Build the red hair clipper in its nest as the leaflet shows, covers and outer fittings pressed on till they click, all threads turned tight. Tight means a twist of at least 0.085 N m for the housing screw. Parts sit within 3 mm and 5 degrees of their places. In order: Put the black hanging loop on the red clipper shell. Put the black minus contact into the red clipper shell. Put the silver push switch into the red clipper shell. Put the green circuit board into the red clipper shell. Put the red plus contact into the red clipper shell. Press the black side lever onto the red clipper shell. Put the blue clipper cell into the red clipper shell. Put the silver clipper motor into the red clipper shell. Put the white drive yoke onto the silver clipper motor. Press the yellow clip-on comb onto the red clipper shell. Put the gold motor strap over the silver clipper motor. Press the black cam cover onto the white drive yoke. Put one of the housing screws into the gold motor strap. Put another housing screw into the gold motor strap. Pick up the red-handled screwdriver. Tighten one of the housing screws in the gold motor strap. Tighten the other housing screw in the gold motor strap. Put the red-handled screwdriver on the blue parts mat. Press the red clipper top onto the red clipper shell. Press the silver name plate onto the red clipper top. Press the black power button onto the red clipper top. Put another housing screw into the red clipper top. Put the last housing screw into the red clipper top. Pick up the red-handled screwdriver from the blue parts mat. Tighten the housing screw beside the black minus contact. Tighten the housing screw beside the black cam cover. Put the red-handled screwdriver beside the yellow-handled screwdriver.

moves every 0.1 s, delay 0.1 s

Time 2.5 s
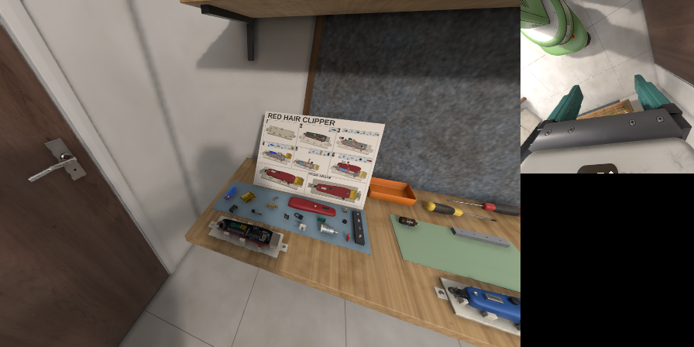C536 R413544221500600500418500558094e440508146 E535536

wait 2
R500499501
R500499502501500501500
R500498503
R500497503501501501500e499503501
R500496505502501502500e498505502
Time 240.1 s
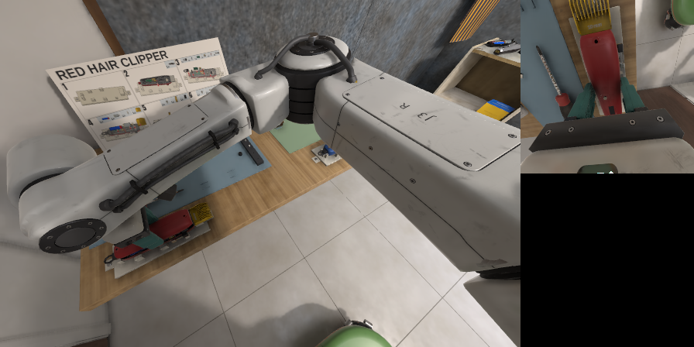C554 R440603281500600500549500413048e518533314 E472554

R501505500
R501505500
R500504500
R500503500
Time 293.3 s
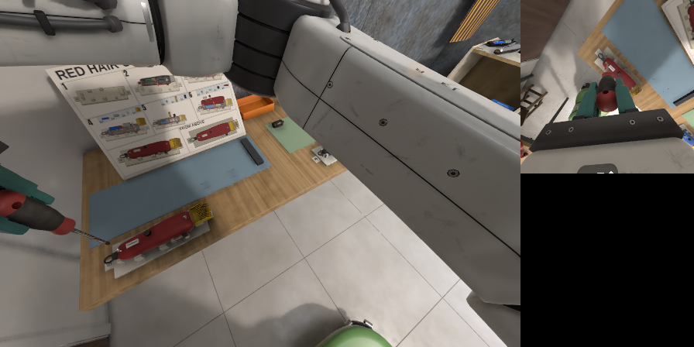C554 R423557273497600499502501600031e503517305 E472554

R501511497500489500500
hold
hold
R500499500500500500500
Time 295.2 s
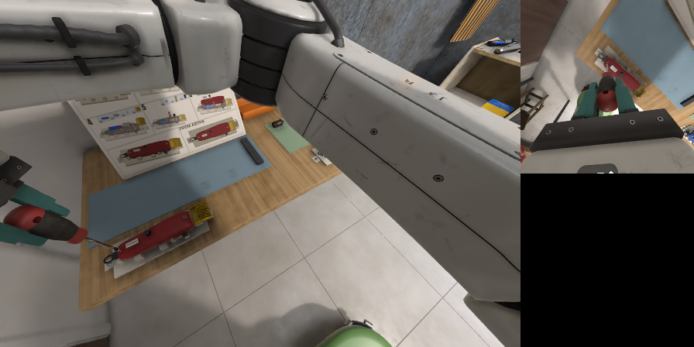C554 R424563271497600501525500597031e503520306 E472554

R498502499500560500500
R498502500500560500500e497493497
R498502500500560500500
R499502500501560500500e497495497
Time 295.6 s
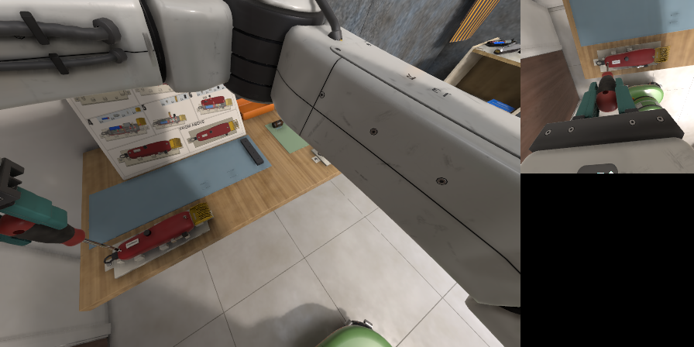C554 R423563271499600502590500543031e502518304 E472554

R499502501501560500500e497494497
R499502502500560500500
R499502502500560500500e497493497
R499502502501560499500
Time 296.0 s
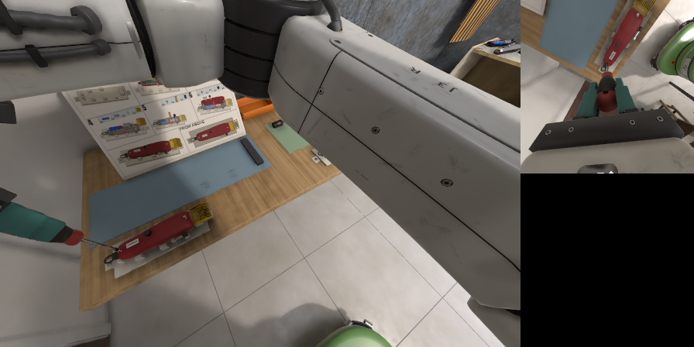C554 R423563271501600502591500459031e501516303 E472554

R500502502501560499500e499494498
R501502502500560499500
R501501502500560500500e502492500
R501501502500560499500
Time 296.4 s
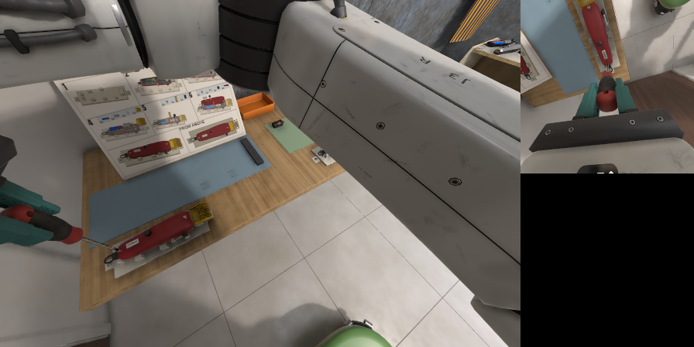C554 R422564272503600500526500404031e500514303 E472554

R501501502500560499500e503491500
R502501501500559499500
R503501501500559499500e504491501
R503501500500559499500
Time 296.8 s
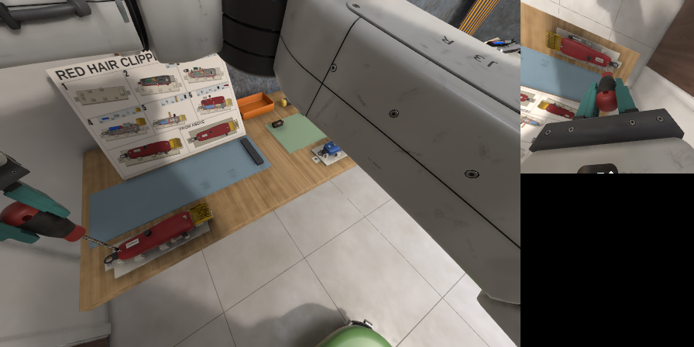C554 R423564273502600498443500418031e502510303 E472554

R503501500500559499500e506489501
R503501500499559499500
R502501499499559500500e506487500
R502501498500555499500
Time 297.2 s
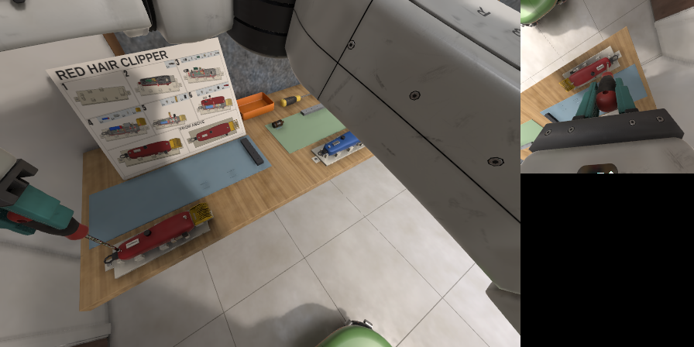C554 R423564273500600496400499491031e504506304 E472554

R501501498500535499500
R501501499499513500500
hold
hold
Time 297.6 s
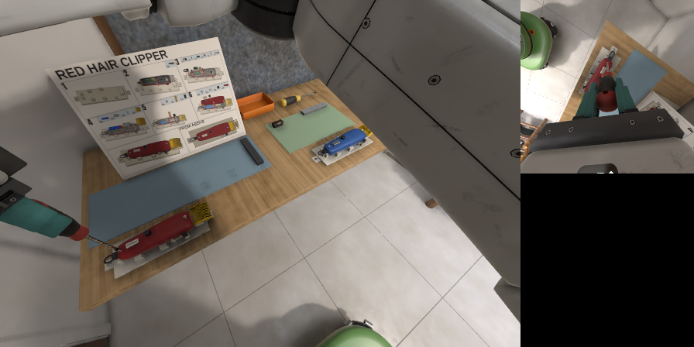C554 R424564273498600497406500533031e506502303 E472554

R500497500500498500500
R500494500500492500500
R499493500500473500500e497502499
R498496500500453500500e494508499
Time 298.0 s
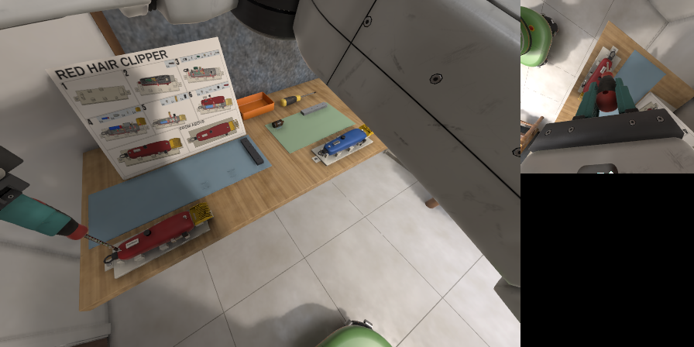C554 R424562273499600497403500524031e506502303 E472554

R498499500500444500500e494512500
R499500500500442500500
R499500499500441500500e492511498
R498500499500441500500
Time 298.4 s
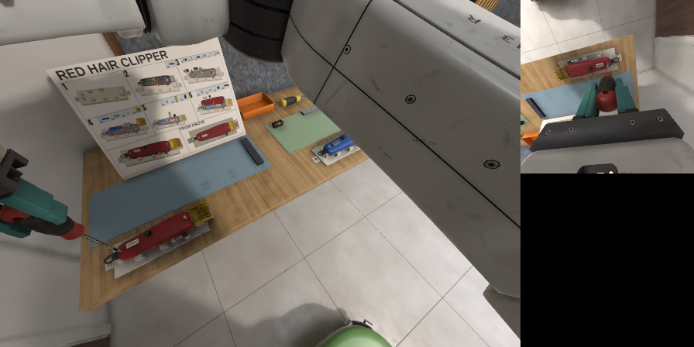C554 R423562273502600497416500446031e504506303 E472554

R499499499500442500500e494508498
R499499499500442500500
R499499498501442500500e495508498
R500501498501441500500e497506499
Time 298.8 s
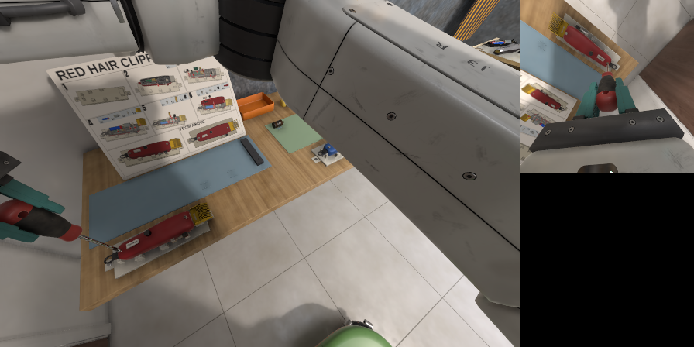C554 R422562272503600499487500401031e501511303 E472554

R500499498500441500500
R500499498500442500500e500507501
R500500498500442500500
R502499499500441500500e501506502
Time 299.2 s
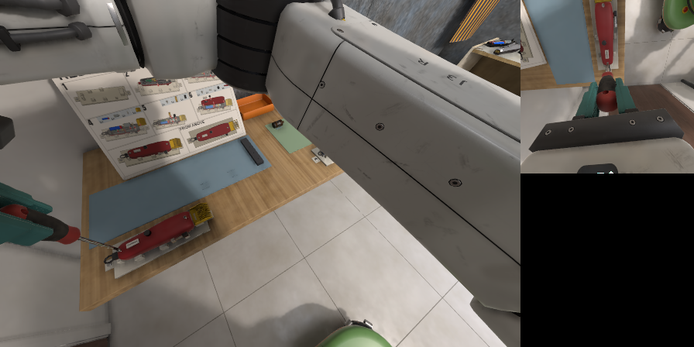C554 R422562271502600502567500425031e500514302 E472554

R502499499500441500500
R502500499500442500500e503504503
R501501499500442500500
R502499500500442500500e503504503
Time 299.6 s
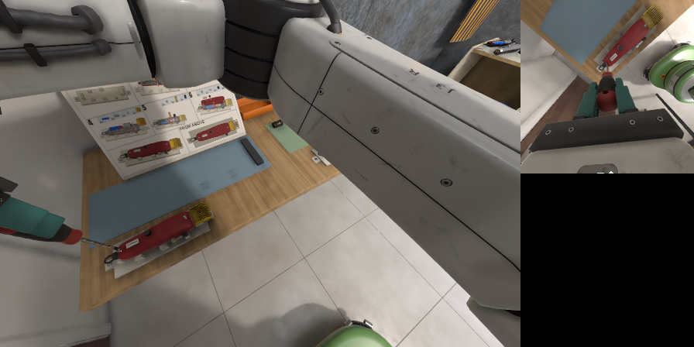C554 R423562271500600504599500513031e501517304 E472554

R502499499500441500500
R502499500500441500500e505505504
R502500501500442500500
R502500501500446500500
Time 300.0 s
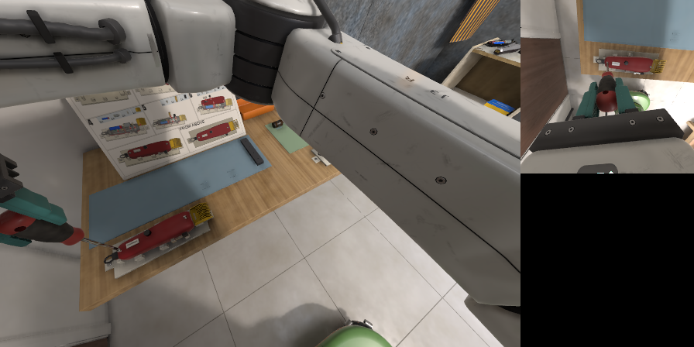C554 R424562271497600502563500578031e502519305 E472554

R501503500500465500500e502506502
R500506500500491500500
R499505500500522500500
R499502499500546500500e498496498
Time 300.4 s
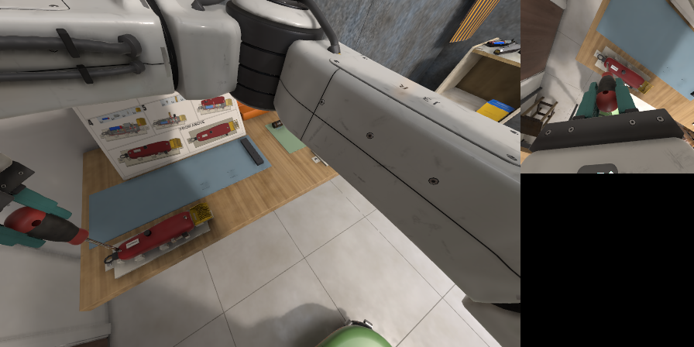C554 R424564271497600501533500595031e503521306 E472554

R499501499500557500500
R499501499500559500500e497493497
R498501500500559500500
R498501500501560500500
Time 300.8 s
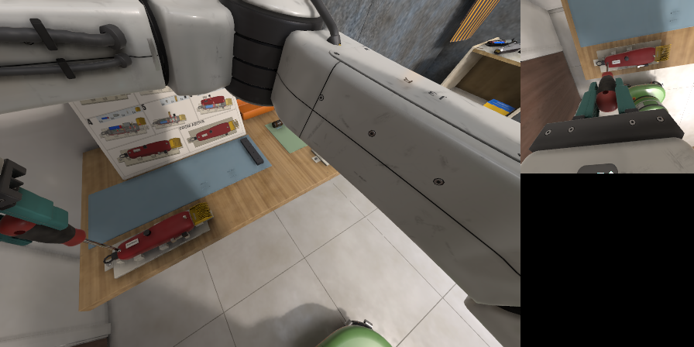C554 R423564271498600503591500541031e502519305 E472554

R498501501500560500500e497494497
R499501501500559500500
R499501502501559500500e499493498
R499501502501559499500
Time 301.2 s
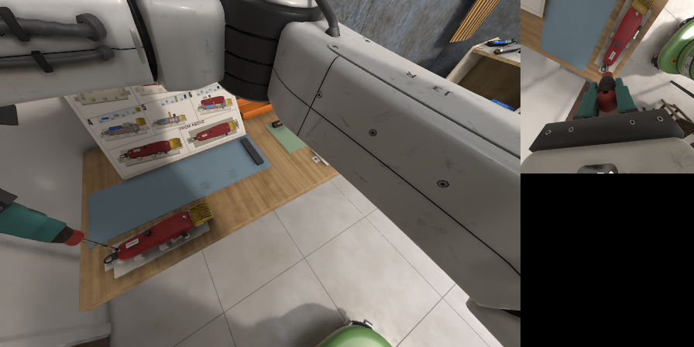C554 R423564271501600502590500457031e501517303 E472554

R500501502500560499500e499493498
R501501502500559500500
R501501502500559500500
R501501502500559499500e501494500
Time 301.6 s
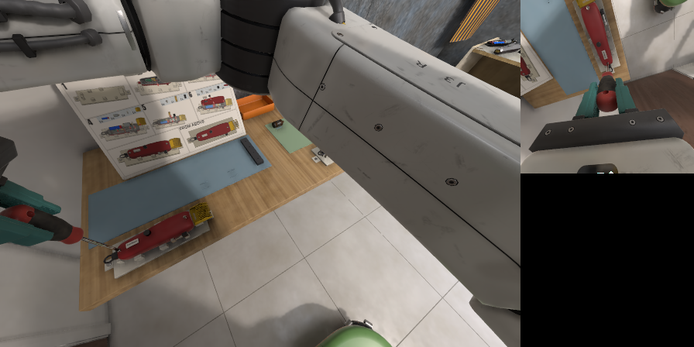C554 R422564272502600500525500403031e501515303 E472554

R501501502500559499500
R502501501500559499500e504491501
R502501501500559499500
R503501500500559499500e504491501
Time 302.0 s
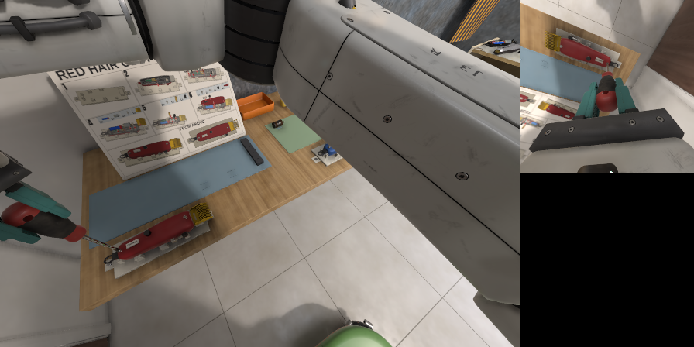C554 R423564273502600498442499419031e502512303 E472554

R503501500500559499500
R503501500500559499500e505490501
R502501499499559499500
R502501499500555500500e505488500
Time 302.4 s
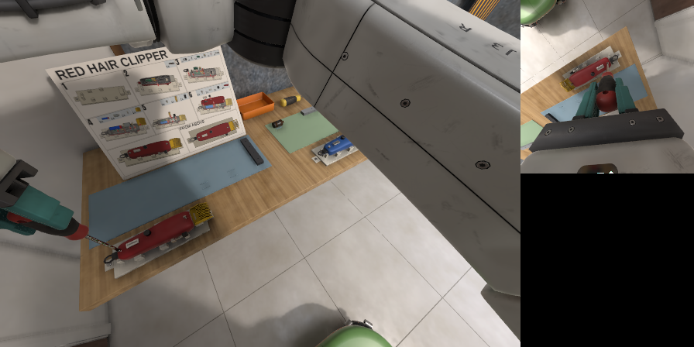C554 R423564273500600497400499492031e504508304 E472554

R502501499500534500500
R501501499500513500500
hold
hold
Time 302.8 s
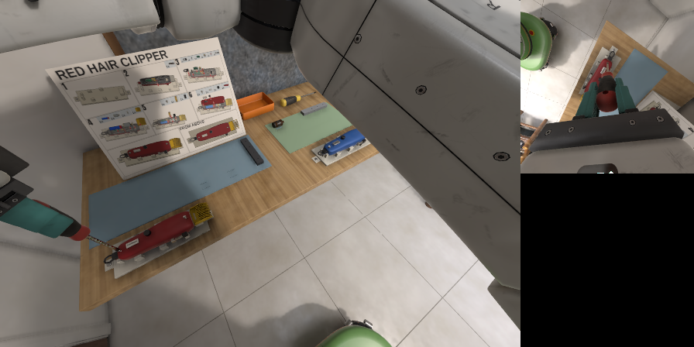C554 R424564272498600497406499534031e506505304 E472554

R500497500499497500500
R500493500499492499500
R499493500500473499500
R499496500500453500500e495507499
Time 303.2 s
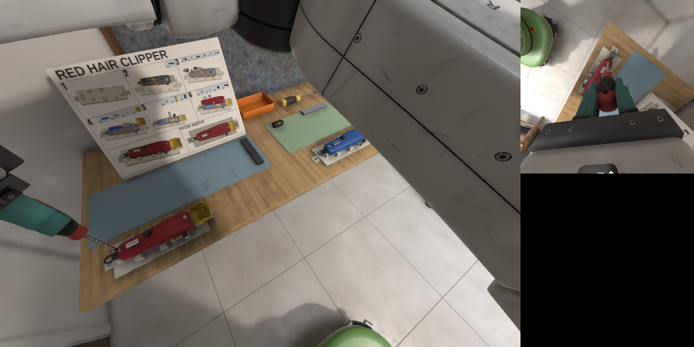C554 R424562272499600496403500524031e506505304 E472554

R499499500500443500500e495508499
R498499500500442501500
R498500499500442500500e494510498
R498499499500441500500
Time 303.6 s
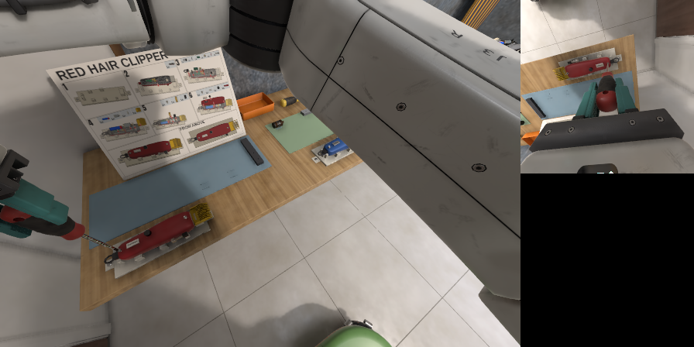C554 R423562272502600497422500437031e503510303 E472554

R499499499501441500500e494507497
R499500499500442500500
R499499498500442500500e496506498
R500500498500441500500
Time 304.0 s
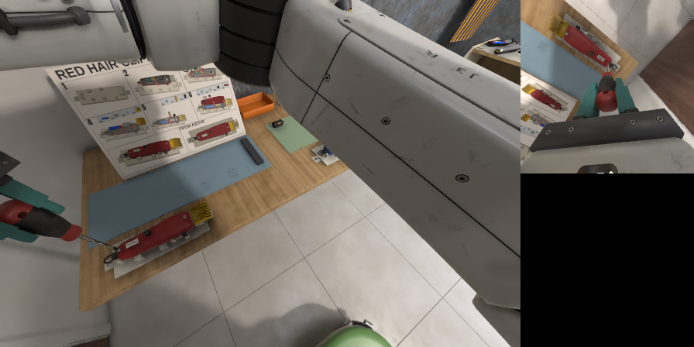C554 R423562272503600499487500401031e501512303 E472554

R500500498500441500500e499505500
R500500498500442500500
R501499498500442500500e500505501
R501500498500441500500
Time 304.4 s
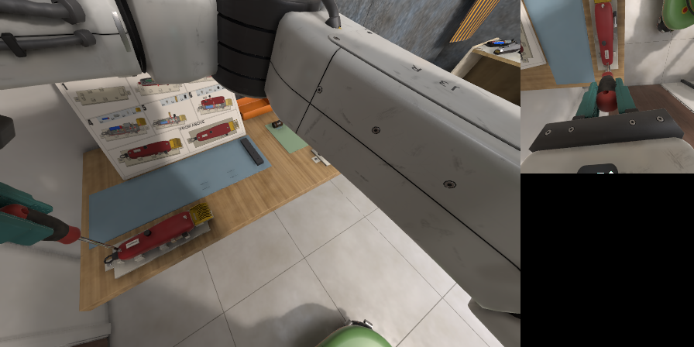C554 R423562271503600502567500425031e500515302 E472554

R502499499500441500500e504504503
R502500499500442500500
R502499500500442501500
R502499500500442500500e505504504
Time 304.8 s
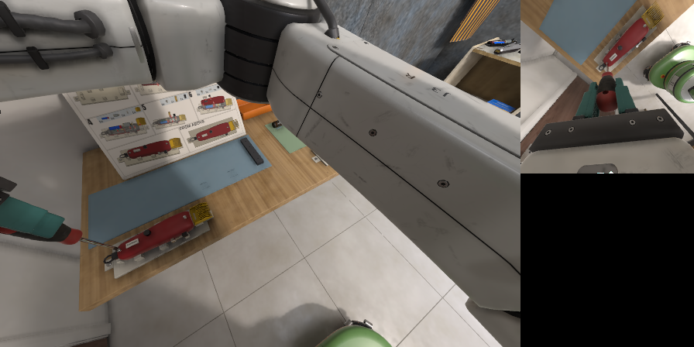C554 R423562271500600503600500502031e500517303 E472554

R502500500500441500500
R501499500500441500500
R502500501500442500500e503504503
R502500501500446500500e508488504
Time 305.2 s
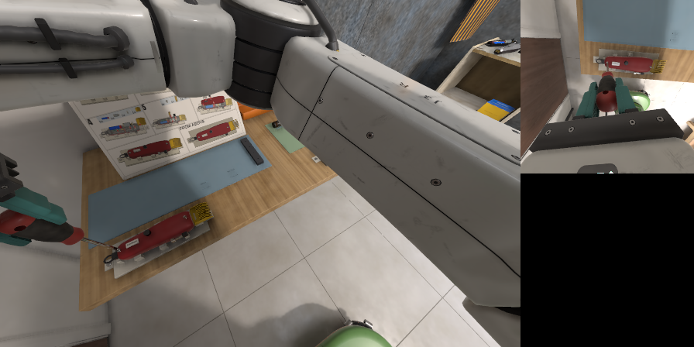C554 R424562271497600502563500578031e502520305 E472554

R501503500500465500500
R500505500500491501500
R499505499500522500500e501498500
R499502499500546500500e499492498
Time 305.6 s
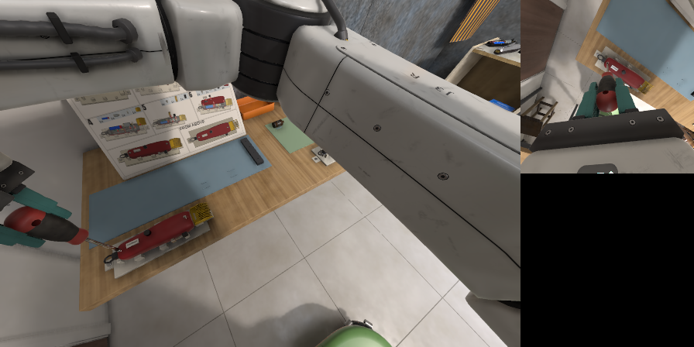C554 R424564271496600501532500595031e504518306 E472554

R499501499500557500500
R499501499500558500500
R498501500500559500500e496493496
R498501500500559499500
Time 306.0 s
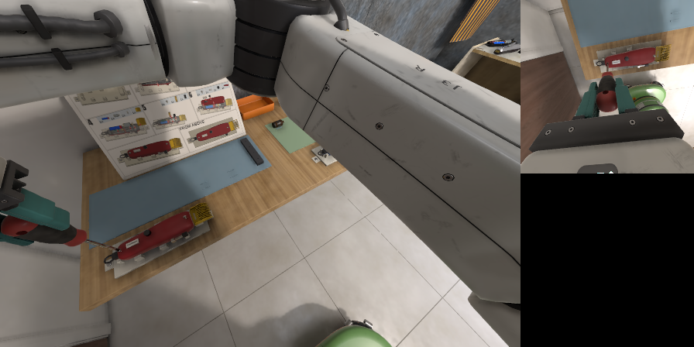C554 R423564271498600503591501541031e503516305 E472554

R499501501500559500500e498493497
R499501501500559500500
R499501501500559499500e499492497
R499501501500559499500
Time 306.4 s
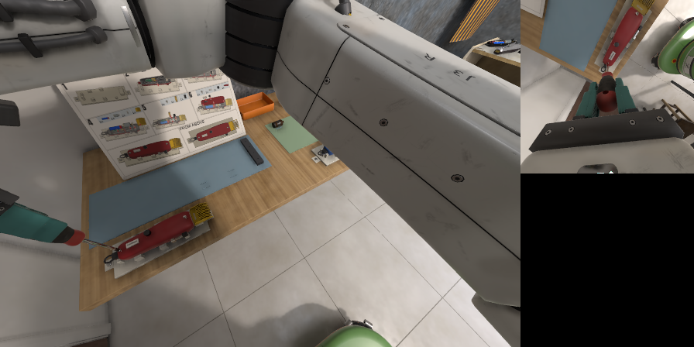C554 R423564271501600502590500457031e501513303 E472554

R500501502501559499500e499492497
R501500502500559499500
R501501502500559499500e502492499
R502501502500559499500
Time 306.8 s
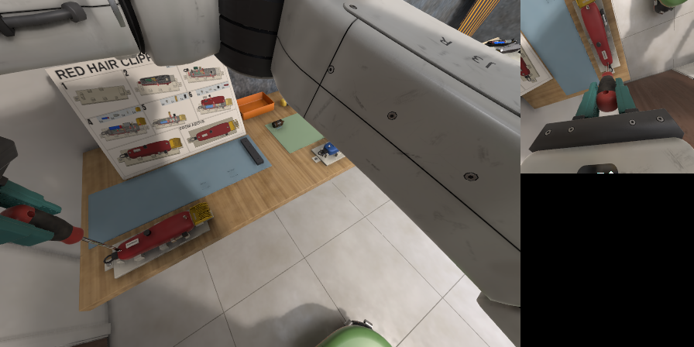C554 R422564272502600500525500403031e501510302 E472554

R502500501500559499500
R502500501500559499500
R502500501500559499500
R503500501500559499500
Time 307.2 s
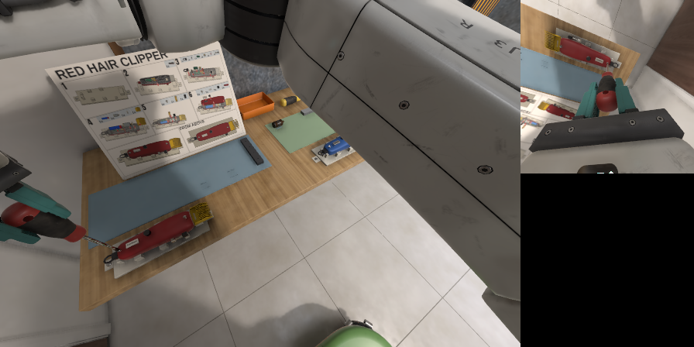C554 R423564272502600498442499419031e503507303 E472554

R503500500500559499500e505488500
R503500500499559499500
R502500499499559499500e504486498
R502500499500555499500
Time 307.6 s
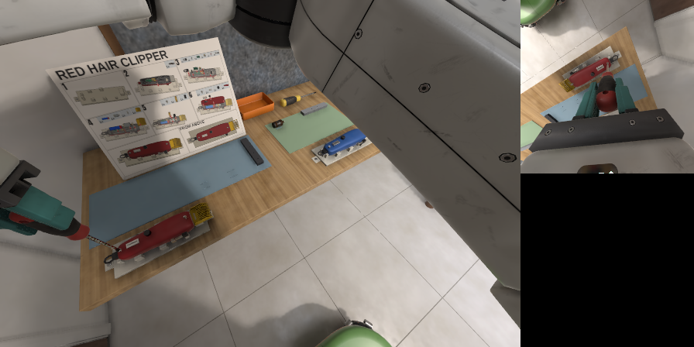C554 R424564273499600496400499492031e505503303 E472554

R501500499500534499500
R501500500499513499500
hold
R501500499
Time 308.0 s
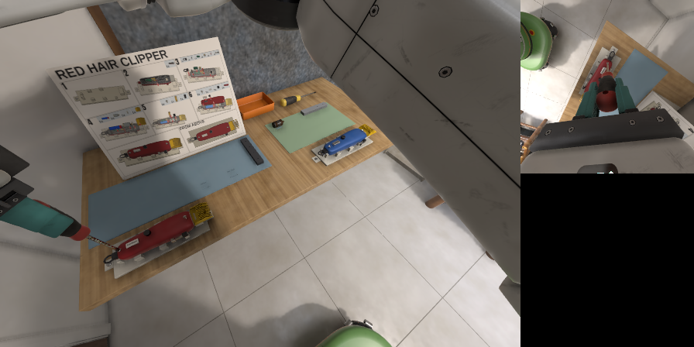C554 R424564273498600497406499533031e506500303 E472554

R501500499500499499500
R501496499500498499500
R500492500500492499500
R500493500500473500500e497501499
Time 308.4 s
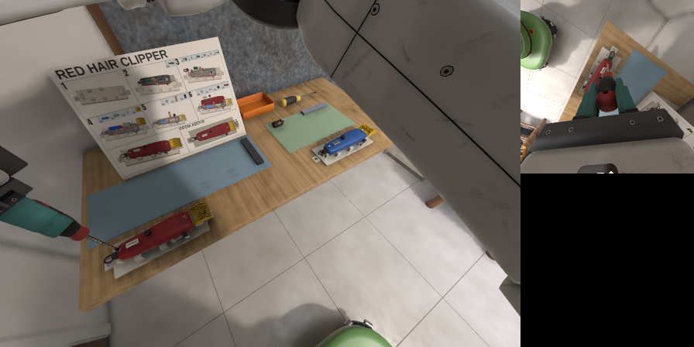C554 R424563272499600497405500531031e506500303 E472554

R498497500500454500500e496508500
R498499500500444500500
R498499500500442500500e494512500
R499499500500441500500
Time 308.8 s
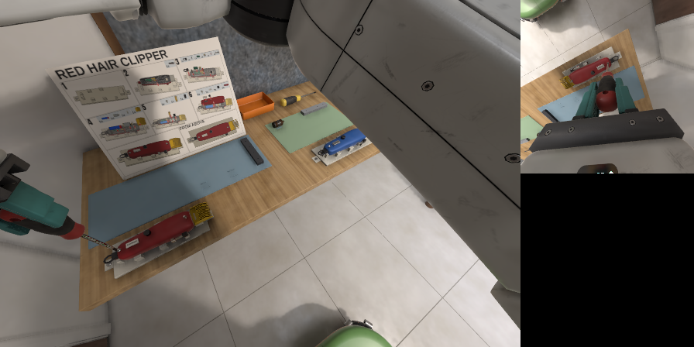C554 R423562272501600497406500465031e504503303 E472554

R498499499500441500500e494511499
R499501499500442500500
R499499499500442500500e496508499
R500500498500441500500
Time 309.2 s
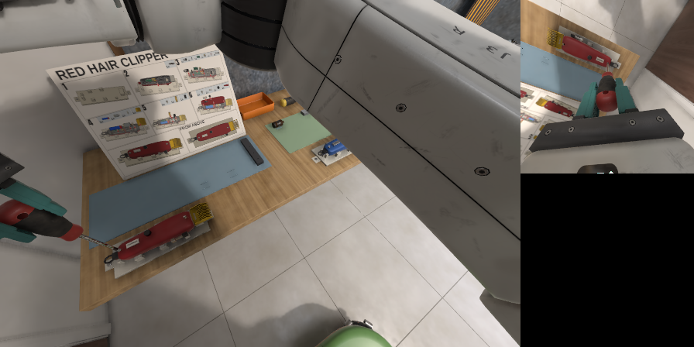C554 R423562272503600498466500406031e502508302 E472554

R499499498500441500500e497507499
R500500498500442500500
R500499498500442500500e500507501
R501499498500441500500
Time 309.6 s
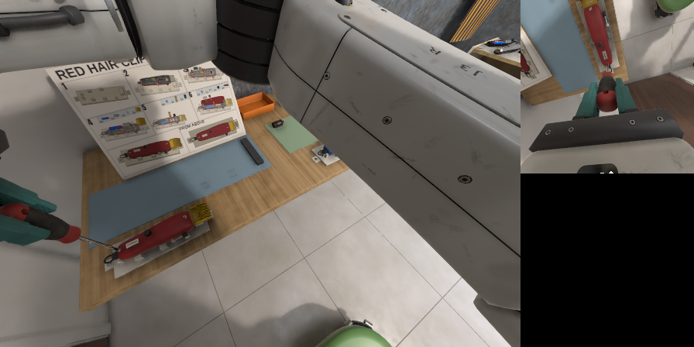C554 R423562272503600501549500413031e501511302 E472554

R501500498500441501500e501505502
R501501499500442501500
R502499499501442500500e503505503
R502499499501442500500
